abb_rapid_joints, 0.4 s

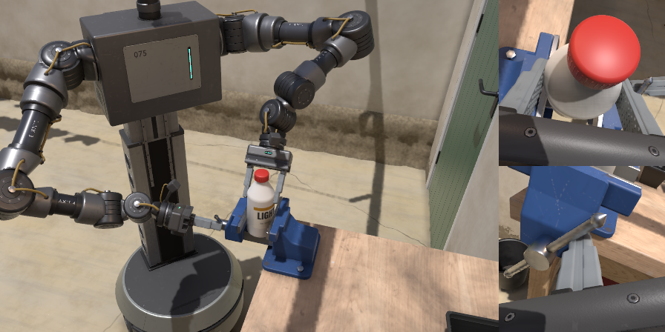R joints 61 37 -114 113 29 -19 -155, 501 -18 76, 54 82 -22, 78 -38 49, 0. L joints 105 33 -118 122 -30 -27 122, 551 83 176, 50 -50 -70, -71 -71 0, 67. Torso joints 799. Camera 1294 -352 903, -71 38 -59, 47 88 1
T_ROB_R: MoveAbsJ [61.1,36.9,-113.6,113.2,29.3,-18.7,-155.1], vmax, fine, tool0;
T_ROB_R: g_MoveTo 0.0;
T_ROB_L: MoveAbsJ [104.8,33.4,-117.7,122.0,-29.8,-27.3,121.7], vmax, fine, tool0;
T_ROB_L: g_MoveTo 67.2;
Set_torso [799.1];

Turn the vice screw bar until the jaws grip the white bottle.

T_ROB_R: MoveAbsJ [60.8,36.8,-113.3,113.6,29.5,-19.0,-155.7], vmax, fine, tool0;
T_ROB_L: MoveAbsJ [104.9,33.6,-117.7,122.3,-29.9,-27.3,121.8], vmax, fine, tool0;
T_ROB_L: g_MoveTo 57.3;
